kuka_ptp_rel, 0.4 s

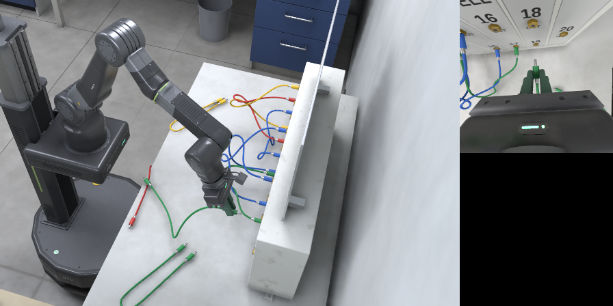R joints 19 40 68 10 50 -24, 661 -248 996, 40 0 -92, -1 -100 0, 13. Torso joints 430. Base. Camera 805 -1040 2190, -13 64 -76, 96 27 6

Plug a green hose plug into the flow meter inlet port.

PTP_REL {A1 -0.37, A2 8.53, A3 0.88, A4 1.53, A5 -9.33, A6 -1.94}
GRIP(0.2)
